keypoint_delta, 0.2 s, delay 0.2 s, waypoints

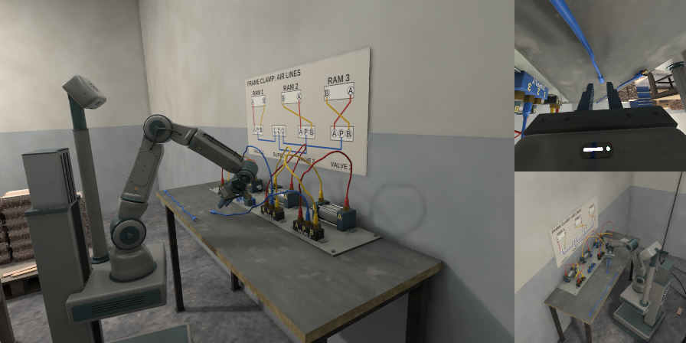R -160 371 1184, -51 70 49, -69 -1 -72, 23. Base. Camera 429, -1 20 98, 100 4 0

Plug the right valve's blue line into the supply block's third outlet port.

R498500501502501499503501499 B500500500
